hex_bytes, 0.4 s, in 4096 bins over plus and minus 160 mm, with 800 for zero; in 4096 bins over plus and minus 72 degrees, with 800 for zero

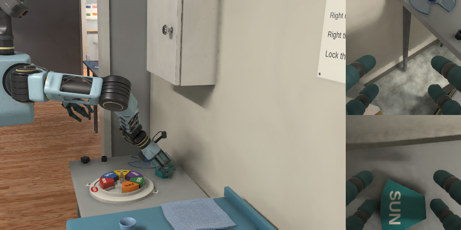R -9 599 1442, 64 75 15, 24 0 -97, 63, tips 19 -40 131, 19 40 131, -19 39 131, -19 -39 131. L -411 488 1795, 74 64 -21, -27 0 -96, 58, tips 19 37 131, 19 -37 131, -19 -37 131, -19 37 131. Base. Camera 1490, 1 26 97, 100 -3 0

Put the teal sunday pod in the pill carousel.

8008008008008008008C280085A8008007A48008007A880080085C8008008008008008008007B6800800800800800800800800800800800800800800800
